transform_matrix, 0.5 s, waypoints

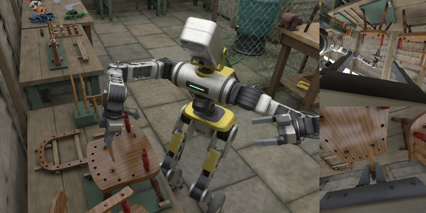R 576 -114 408, 20 -13 -97, 52 85 0, 15. L 254 328 474, 38 -86 -34, 91 41 0, 110. Base. Camera 1049 451 1089, -67 -47 -58, -59 81 3
right matrix: -0.829 0.523 0.196 0.576 0.508 0.852 -0.126 -0.114 -0.233 -0.005 -0.973 0.408; gripper: 0.015
left matrix: -0.138 0.913 0.385 0.254 0.313 0.409 -0.857 0.328 -0.940 0.002 -0.342 0.474; gripper: 0.110
base: 0.000 0.000 0.000

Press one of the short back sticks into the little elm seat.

right matrix: -0.830 0.520 0.204 0.606 0.505 0.854 -0.123 -0.058 -0.239 0.001 -0.971 0.379; gripper: 0.000
left matrix: -0.138 0.913 0.384 0.254 0.312 0.408 -0.858 0.328 -0.940 0.002 -0.341 0.474
